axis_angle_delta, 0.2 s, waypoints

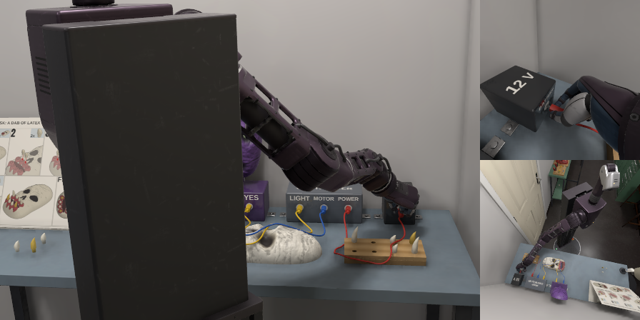R 70 -732 847, 38 -35 -86, -67 -74 0, 3, tips 14 28 104, 13 49 106, 6 37 56, -8 35 50, -18 34 46. Base. Camera -813 347 1390, 79 -55 -28, -58 -81 -5

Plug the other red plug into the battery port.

position: 0.2 -0.2 0.0; gripper: 0.0; thumb: 0.1 0.4 -0.1; index: 0.1 -0.6 -0.2; middle: 0.0 0.0 0.0; ring: 0.0 0.0 0.0; little: 0.0 0.0 0.0
